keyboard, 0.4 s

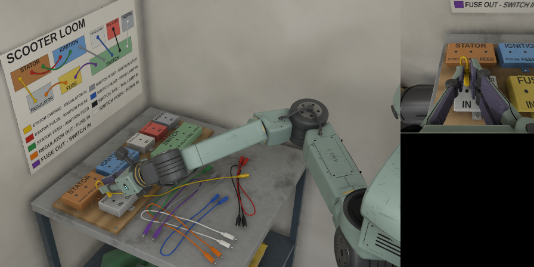R -253 809 963, -72 58 39, 48 0 88, 10. Base. Camera 892, -1 56 83, 100 1 0

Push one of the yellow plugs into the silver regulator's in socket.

> d6 f10 s2 x10
